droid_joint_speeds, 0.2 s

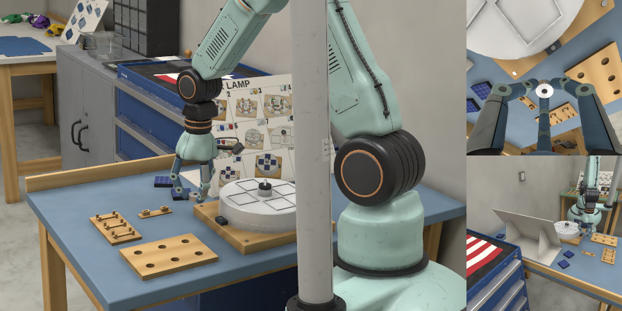R joints -9 19 116 -2 36 -96, 407 69 85, 0 1 -100, -28 96 1, 25, tips 0 -20 146, 18 10 146, -19 11 146. Torso joints 256. Base. Camera -664 842 655, 73 -60 -34, -62 -78 4

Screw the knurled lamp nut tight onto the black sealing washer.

[0.34, -0.34, 0.26, 0.07, 0.08, -1.78, 0.93, 0.000, 0.000, 0.000, 0.000, 0.000, 0.000, 0.000, 0.000, 0.000, 0.000, 0.000, 0.000, 0.00]
